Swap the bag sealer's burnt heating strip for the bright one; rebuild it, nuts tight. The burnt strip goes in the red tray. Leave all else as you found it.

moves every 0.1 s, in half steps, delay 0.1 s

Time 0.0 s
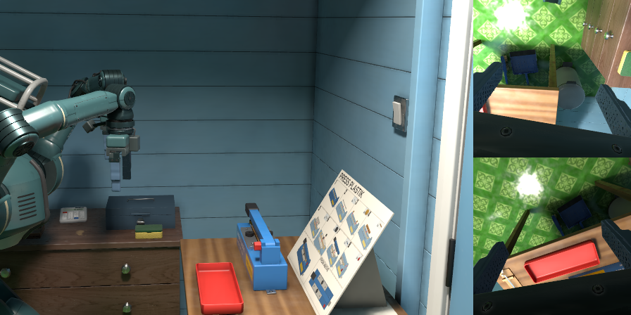C512 R429605639499600500505500600110e383562581 L410602715500600501505499600110e377564780

hold
R500496500 L500496500
R500484500e500484500 L500484500e500484500
R500470500e500468500 L500470500e500468500
R500458500e500458500 L500458500e500458500
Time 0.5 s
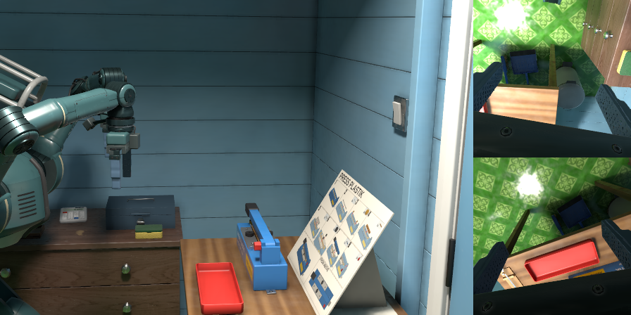C512 R429602639499600500505500600110e383561581 L410599715500600501505499600110e377562780

R500450500e500456502 L500450500e500456498
R500448500e500456502 L500450500e500456498
R500452500e500458502 L500452500e500456498
R500458500e500458500 L500458500e500458500
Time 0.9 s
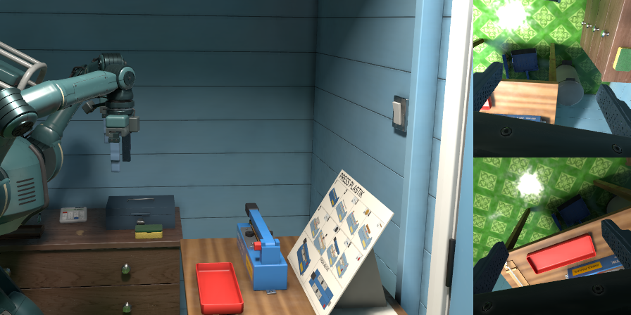C512 R429592639499600500505500600110e382551581 L410589715500600501505499600110e377553780

R500462500e500458500 L500462500e500460500
R500462500e500460500 L500462500e500460500
R500460500e500460500 L500460500e500460500
R500460500e500460500 L500460500e500460500
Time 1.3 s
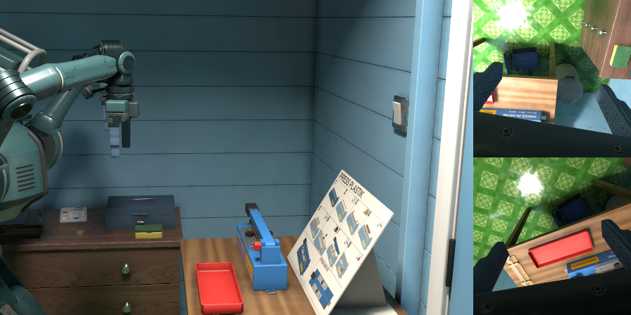C512 R429583639499600500505500600110e382542581 L410580715500600501505499600110e377544780

R500462500e500460500 L500462500e500460500
R500468500e500462498 L500468500e500462502
R500480500e502470496 L500480500e502470504
hold
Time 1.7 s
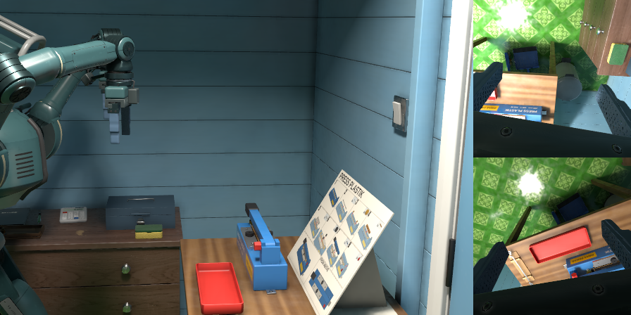C512 R429575639499600500505500600110e382534581 L410572715500600501505499600110e377535780

hold
hold
hold
hold
B503500501
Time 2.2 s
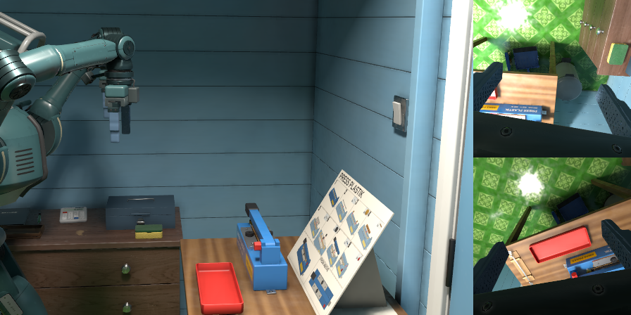C512 R429575639499600500505500600110e383532581 L410572715500600501505499600110e377534780

B512501505
B525502512
B539504518
B549505523
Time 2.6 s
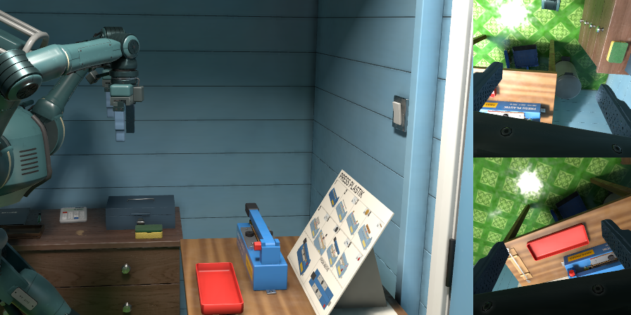C512 R432575640500600500504500600110e389532582 L412571716500600501504499600110e381533781

B557506526
B560506527
B560506528
B556506526
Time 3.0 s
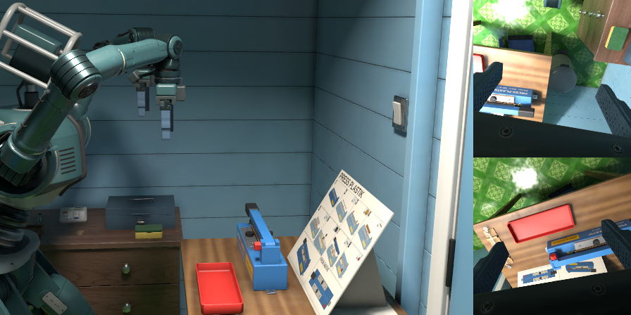C512 R461575650499600500496500600110e420532588 L434572724500600501496499600110e396534786

B549505523
B539504518
B527502513
B513501506
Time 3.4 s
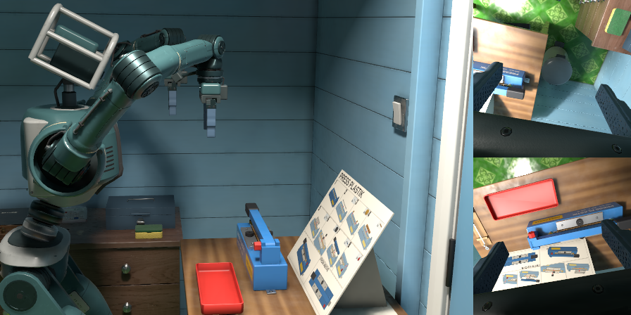C512 R485575661499600500489500599110e448532596 L453572733500600500489499599110e410534792

hold
hold
hold
hold
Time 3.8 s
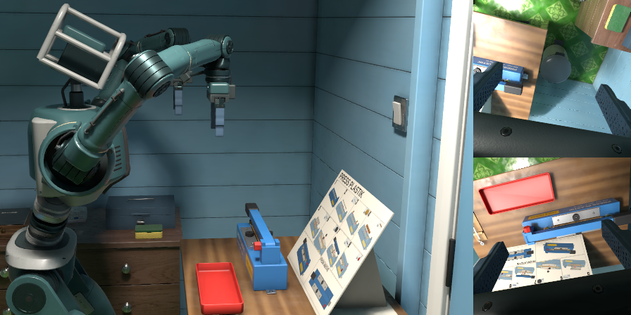C512 R487575663499600500487500599110e452532597 L455572734500600501488499599110e412534793

hold
hold
hold
E488510
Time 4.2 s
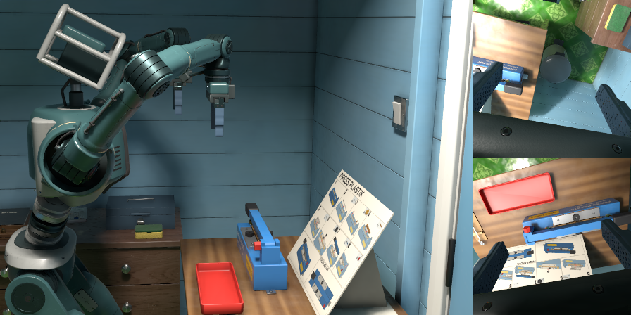C512 R487575663499600500487500599110e452532597 L455572734500600501488499599110e412534792

E465531
E442551
E433559
E447546
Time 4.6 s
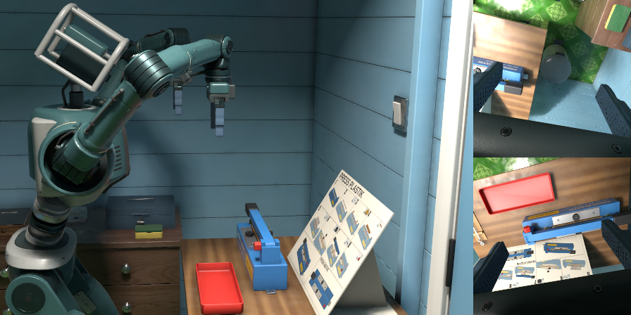C512 R487575663499600500487500599110e452532597 L455572734500600501488499599110e412534793

hold
hold
hold
hold
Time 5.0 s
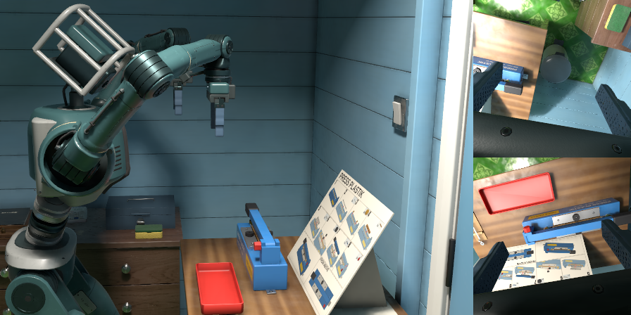C512 R488575663499600500487500599110e452532597 L455572734500600501488499599110e412534792

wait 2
R506512495 L509510493500506500500
R511526489500500500460 L521520484500516500460
R522546480500500500460 L540536470500530500460
R530562473500500500460 L553550459500540500460
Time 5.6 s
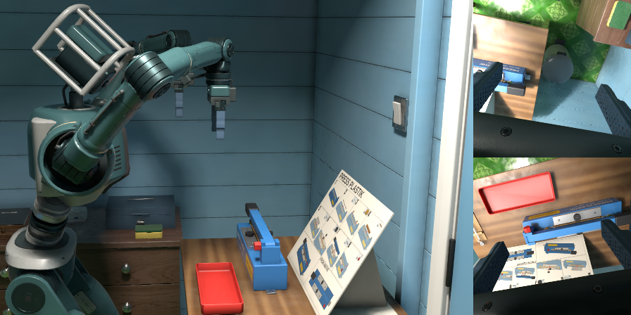C512 R489578662499600500488500599105e453533596 L457574733500600501493499600108e415534792

R537576465500500500460e514532475 L564560452500548500460
R541584462500500500460e514534473 L568566448498552498460
R541586462500502500460e516536474 L568568448498554498465
R539588462e516538476 L570568448500554498500
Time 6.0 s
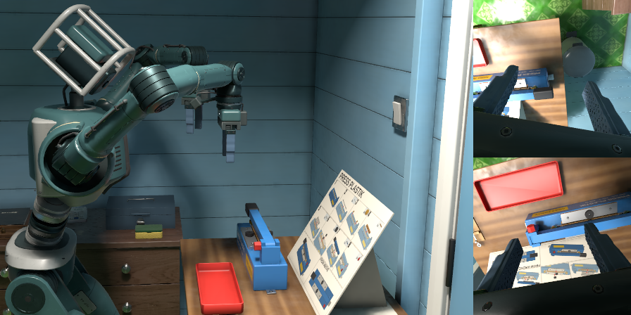C512 R495591656499600500488500599073e456540591 L469584724499600501523499597077e430536785

R539586462500500498500e516540478 L570568448500554498500
R539586464e516540482 L570568448498554498500
R537584467e515538487 L568566448498554498500
R535582467e515538489 L568568448500554498500
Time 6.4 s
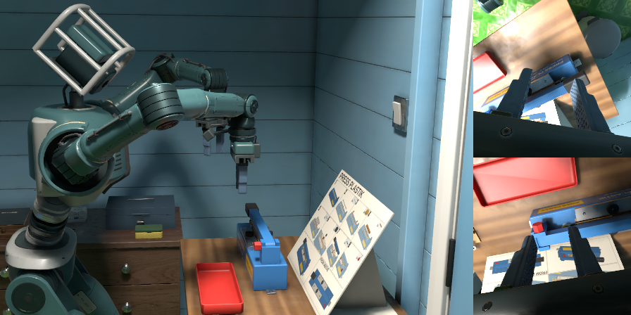C512 R505613647499600500488500599038e460549586 L485601712500600500564500577046e445544774

R531572469e513534491 L570568448500554498500
R526564476e512528495 L570570450500554498500
R518552482e510524497 L566570452500552498500
R513540489e509528493 L564566452500550498500
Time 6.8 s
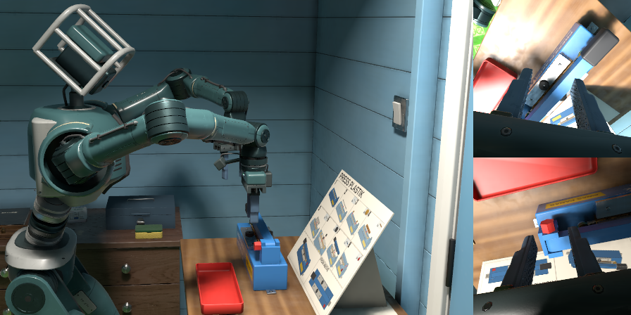C512 R511629640499600500488500599038e463556585 L500616700500600500589500545046e458555761

R507528493e507528491 L556560457500542498500
R504518498e503520494 L549556463500532498500
R500508500 L538546475500518498500
L528538481
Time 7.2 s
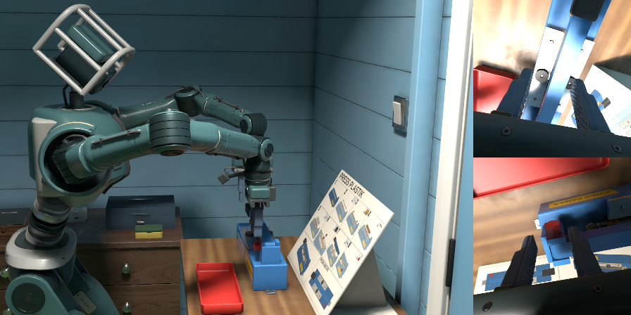C512 R513636638500600500488500599038e465562584 L513629691500600500599500515046e465566747

L517528490
R500500500 L508518497
L502508500
hold
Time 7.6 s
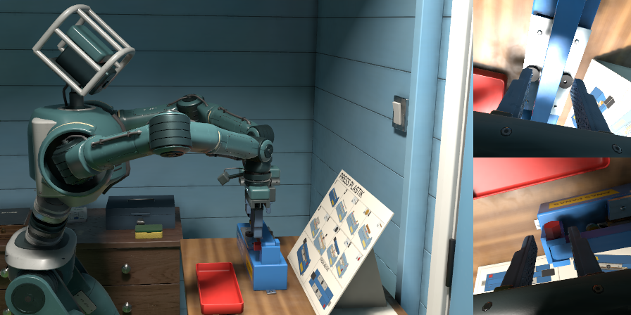C512 R513636638500600500488500599038e465562584 L517636688500600500599500512046e467571743

L500500500500502500500
hold
hold
R500514500 L500518502
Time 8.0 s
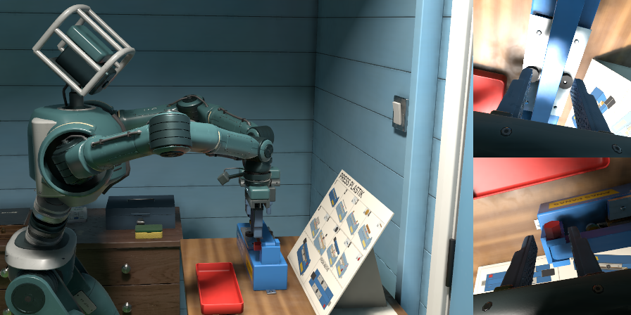C512 R513636638500600500488500599038e465562584 L517636688500600500599500511046e467572743

R500528500 L498536502e502512502
R500536500 L498540502e502514502
R500536500 L500532500e500514502
R500530500 L500520500e502510498
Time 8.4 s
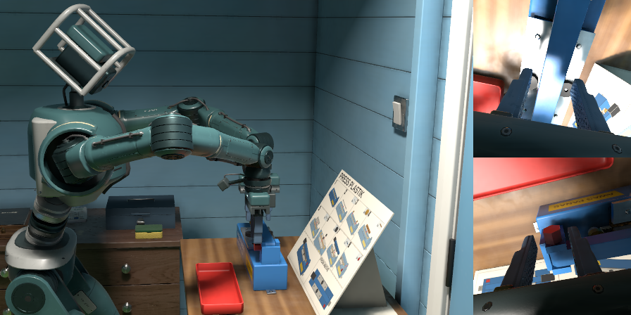C512 R513641638500600500488500599038e466564584 L517642689500600500599500511046e467574743

R500522500 L500508500500502500460
R500512500 L500502500500502500460
R500506500 L500502500500500500460
L500500500
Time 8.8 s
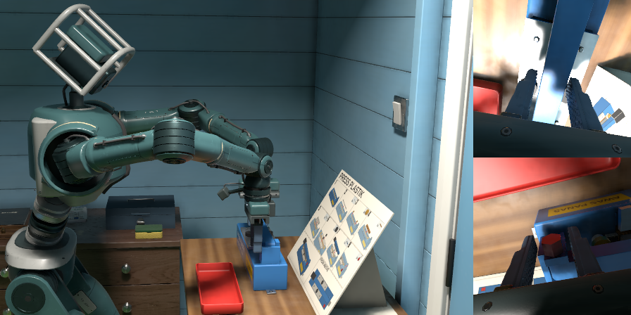C512 R513646639500600500488500599038e467566584 L517645689500600500599500510031e467575743

hold
R500500500500500500462
hold
hold
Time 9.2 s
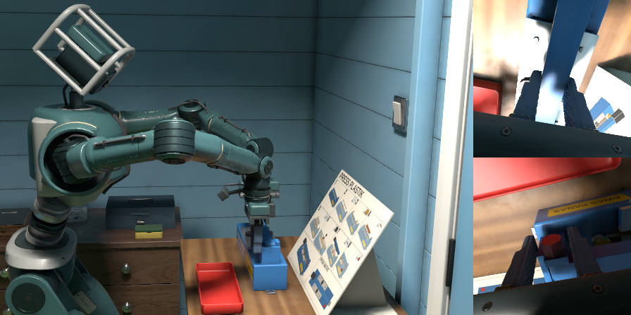C512 R513646639500600500488500599032e467566584 L517645689500600500599500511025e467575743

hold
hold
hold
R498500498
R492500499
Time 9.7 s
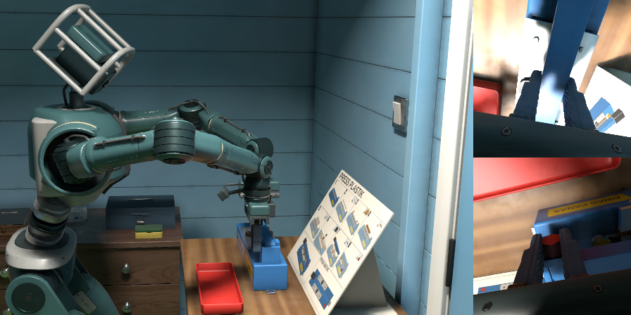C512 R513646639500600500488500599020e467566584 L517645689500600500599500511025e467575743

R486500497
R478500498
R470500497
R466500497
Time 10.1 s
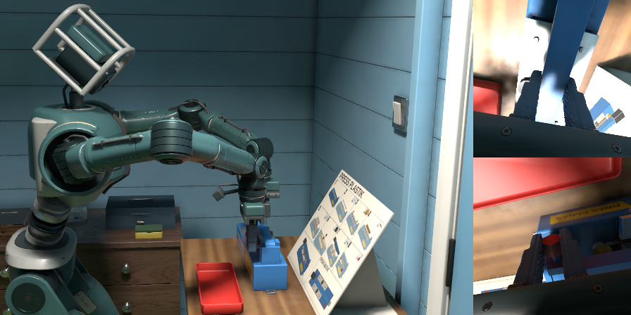C512 R509646638500600500488500599020e465566583 L517645689500600500599500511025e467575743

R466500497
R472500499e488512479
R482500498e493516485
Re497510492
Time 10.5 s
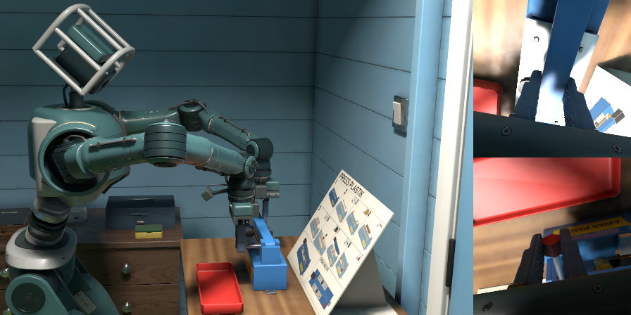C512 R503646637500600500488500599020e462566578 L517645689500600500599500511025e467575743

hold
R500500500
hold
L500498500
L500486500
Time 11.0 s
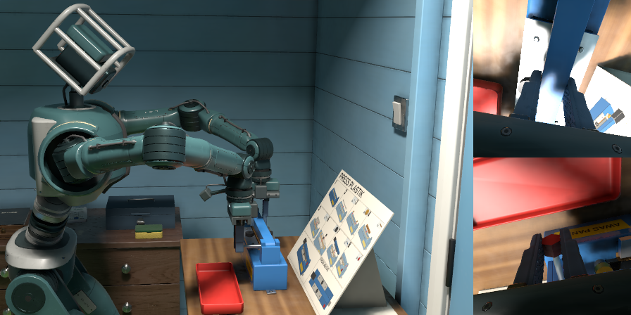C512 R502646637500600500488500599020e462568577 L517645689500600500599500511025e467575743

L500474500
L500462500
R502500500 L500456500
R510500501 L500454502
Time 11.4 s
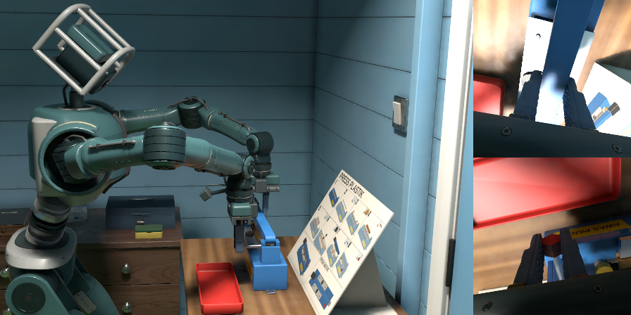C512 R502646637500600500488500599020e462568577 L517640689500600500599500511025e467573743

R520500502 L501456506
R532500503 L497464534e491474533
R539500505 L492476565e486476564
R537500505 L488486593e480480586
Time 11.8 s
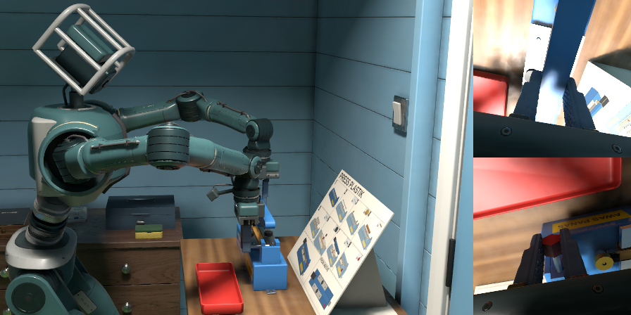C512 R506646638500600500488500599020e464568579 L516632691500600500599500511025e466568746

R528500503 L485490606e474484593
R518500502 L486492612500500500500e468488593
R508500501500500500516 L484496612e464494590
R504500500 L484496612e461498584
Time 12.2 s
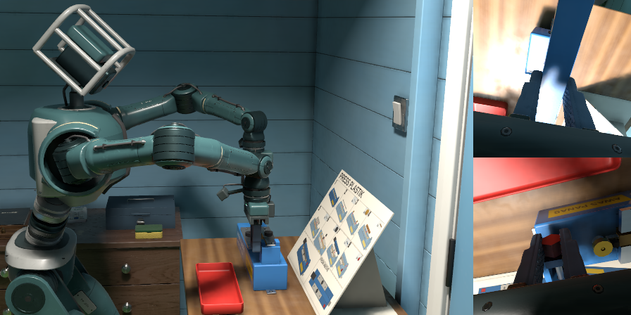C512 R513646638500600500488500599020e467569583 L513630716501600500599500511025e461565766

R502498500 L484496610e459500576
R500484500 L486498612e456502570
R498468500 L486498612e454504566
R498458500500502500500 L484496610e451506563
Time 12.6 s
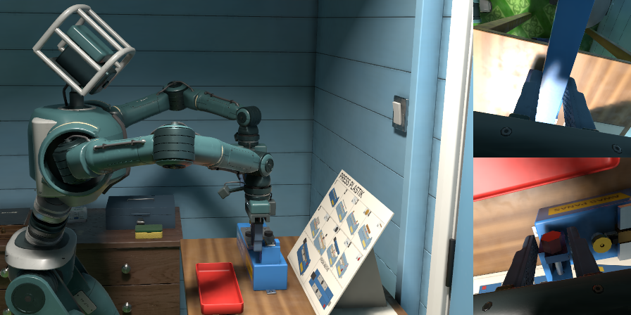C512 R513644638499600500488500599036e467568583 L509629741500600499599500511025e451565783

R500452500500510500500 L484498612502500500500e447508559
R500452504502542500500 L484500612e450510551
R499458508502576500500 L484500612e454510544
R497464514500598502500 L486500610e453512540
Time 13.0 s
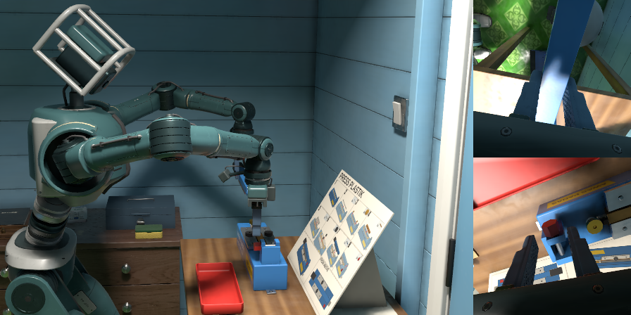C512 R513635639500600500502500600036e465564583 L506629762500600500599500510025e440567796

R498466522500612502500 L486500608e459510534
R499474530502616500500 L486502596e464512527
R497484534502616500500 L487500581e472510521
R497494538502616500500e507472535 L490502567e477508514
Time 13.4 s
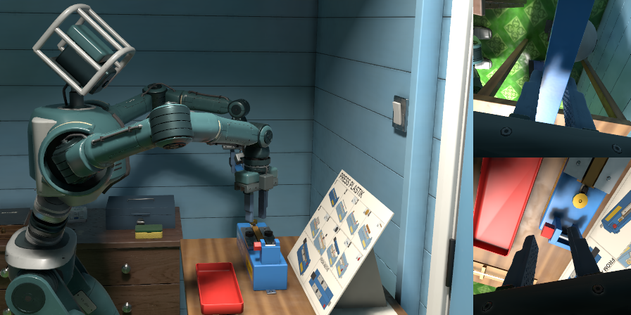C512 R513628644500600501580500560036e465558586 L503630787500600499599500510025e431570804

R500498542500616500500e510472539 L493500553e485504509
R498504540500616500500e510476541 L495502537
R498510540502616500500e508476541 L496502522
R497512538502614500500 L499500510
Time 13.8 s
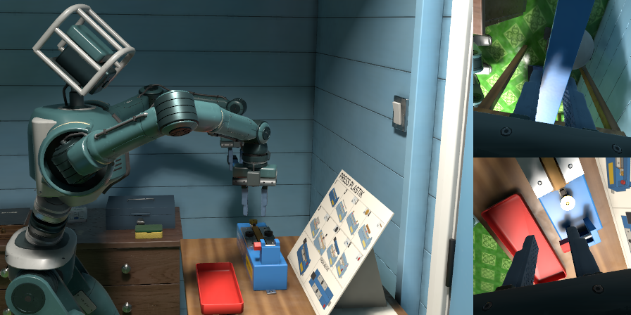C512 R512628652500600500599500488036e467552595 L501631796500600499599500510025e427571806

R497512538502616500500
R497516536502614500500
R497516534502612500500
R499518534500614500500e515508531
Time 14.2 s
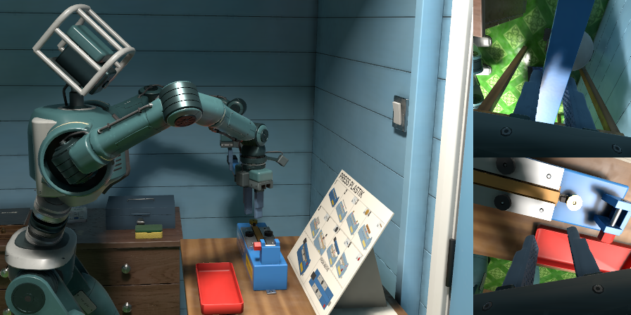C512 R512631662501600500547500412036e468548604 L501631798500600500599500510025e427571807

R499520536500614502500e518518526
R497522534502616502500e516520525
R497520534502616500500e516522523
R497522534500614500500e518528520
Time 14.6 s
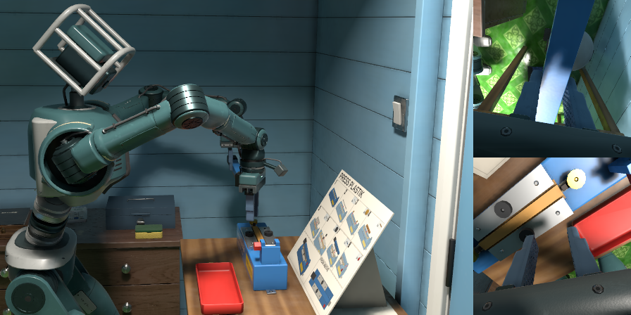C512 R511636669500600500463500407036e472551611 L501631798500600500599500510025e427571807

R497524534500616500500e514520527
R499526532502612500500
R499526530502602500500 L498498500
R499530528500570500500
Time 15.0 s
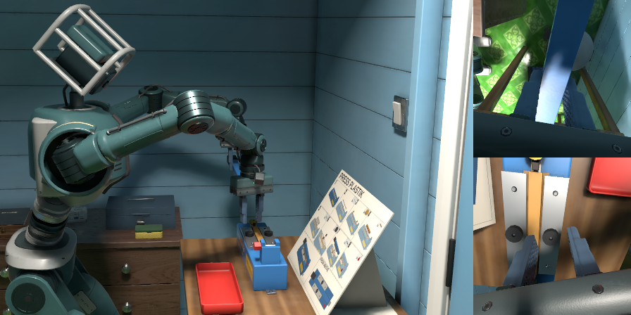C512 R511640676500600500410500457036e475555617 L501631798500600500599500510025e427571807

R498530524500534500500
R499526514
R498520504
R500512498
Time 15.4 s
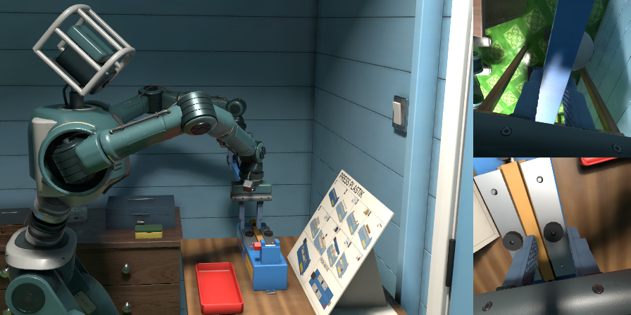C512 R510647681499600499401499489036e476556623 L501631798500600499599500510025e427571807

hold
R500500500
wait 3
R500508500500500500497
R498518502
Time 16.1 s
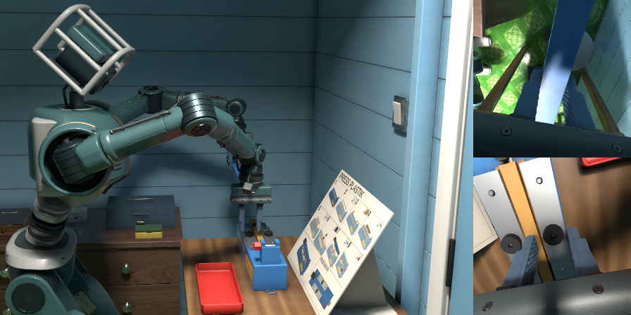C512 R510648681500600500401500489036e476557623 L501631798500600499599500510025e427571807

R498516502
R500508500500500500467
hold
hold
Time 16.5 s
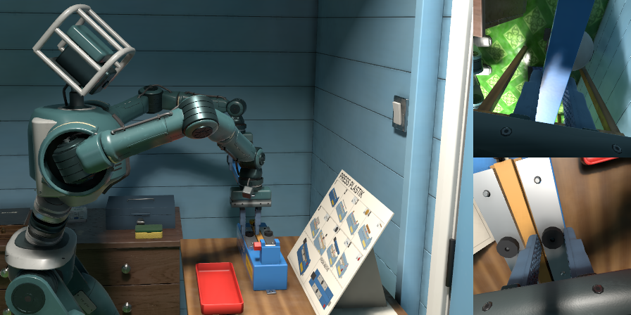C512 R510651681499600500401499489025e477559624 L501631798500600499599500510025e427571807

hold
R500502500500492500500
R500502500500452500500
R500502500500406500500
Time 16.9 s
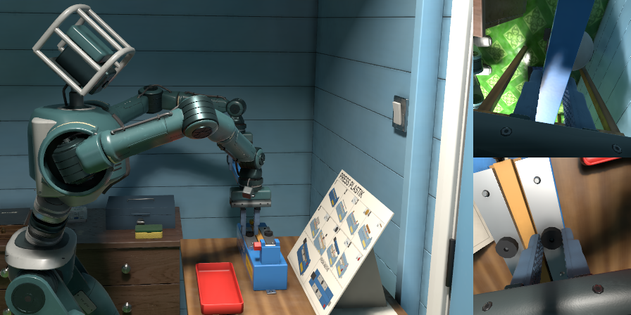C512 R510651681499600500401499487024e477559624 L501631798500600499599500510025e427571807

R502502500500384500500
R502502500500378500500
R502502500500378500500
R502502500500380500500e505518490
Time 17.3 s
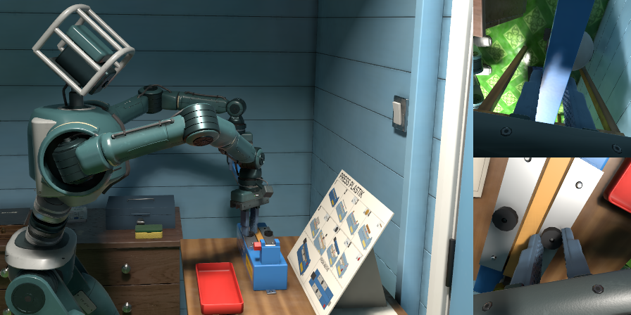C512 R510651681500600500430499429024e478563621 L501631798500600499599500510025e427571807

R502502500500380500500
R502502500500378500500
R502502502500378500500
R502502502500380500500
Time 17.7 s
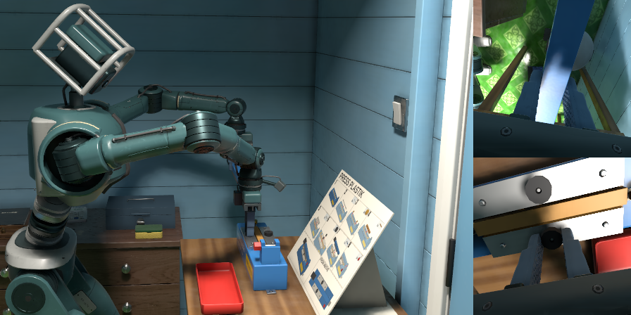C512 R510651681499600500523500403024e479567618 L501631798500600500599500510025e427571807

R502502502500380500500e502512496
R502502502500380500500
R502502502500380500500
R502502502502380500500
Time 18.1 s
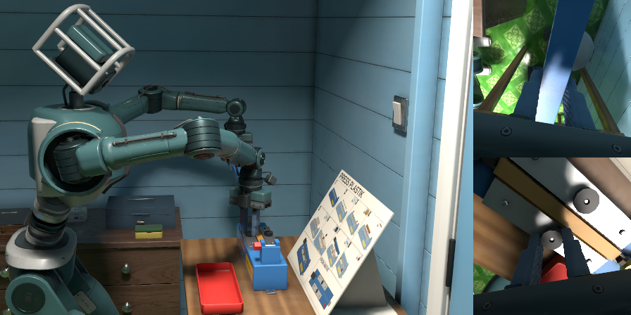C512 R510651681499600499590501457024e480570617 L501631798500600500599500510025e427571807

R500502502502380500500
R500502502500380500500
R500502502500378500500e502510500
R500502502500378500500
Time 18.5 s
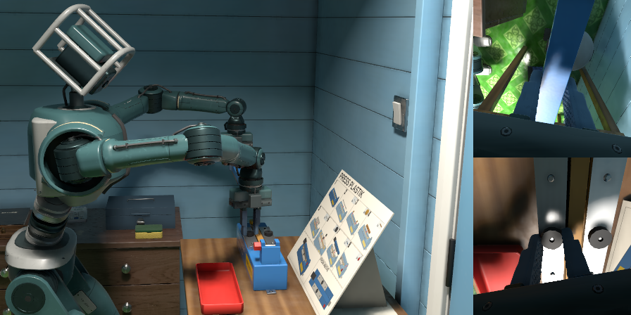C512 R510651681499600499590501543024e480574615 L501631798500600500599500510025e427571807

R500502502500378500500
R500502502500380502500
R498502502500380502500e500506498
R498502502500380500500
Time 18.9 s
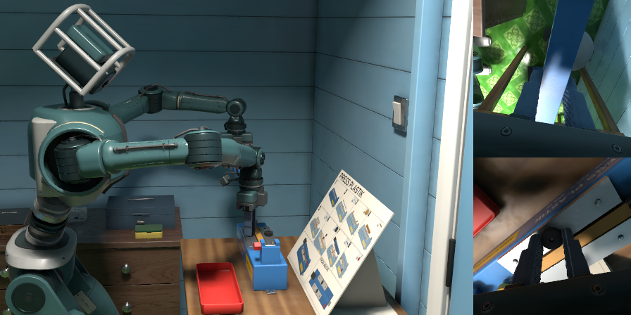C512 R510651681499600500522500598024e481576614 L501631798500600500599500510025e427571807

R498502500500382500500
R500502500500390500500
R500502500500430500500
R500502500500474500500
